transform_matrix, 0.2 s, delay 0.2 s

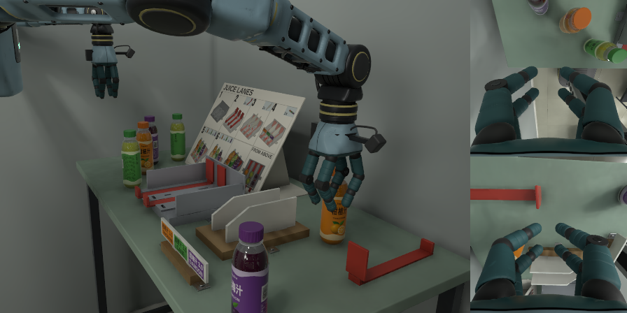R 554 -406 143, 0 0 -100, -100 -5 0, 18, tips 19 -17 131, 19 17 131, -19 17 131, -19 -17 131. L 362 352 248, 0 0 -100, 0 -100 0, 30, tips 19 23 131, 19 -23 131, -19 -23 131, -19 23 131. Base. Camera 83 -884 397, 49 83 -27, 86 -50 1
right matrix: 0.051 -0.999 -0.001 0.554 -0.999 -0.051 -0.003 -0.406 0.003 0.001 -1.000 0.143; gripper: 0.018; thumb: 0.019 -0.017 0.131; index: 0.019 0.017 0.131; middle: -0.019 0.017 0.131; ring: -0.019 -0.017 0.131
left matrix: 1.000 0.001 0.003 0.362 0.001 -1.000 -0.004 0.352 0.003 0.004 -1.000 0.248; gripper: 0.030; thumb: 0.019 0.023 0.131; index: 0.019 -0.023 0.131; middle: -0.019 -0.023 0.131; ring: -0.019 0.023 0.131
base: 0.000 0.000 0.000

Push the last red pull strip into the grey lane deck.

right matrix: 0.051 -0.999 -0.002 0.554 -0.999 -0.051 -0.002 -0.407 0.002 0.002 -1.000 0.143
left matrix: 1.000 0.001 0.002 0.363 0.001 -1.000 -0.003 0.351 0.002 0.003 -1.000 0.248
base: 0.017 -0.042 0.000
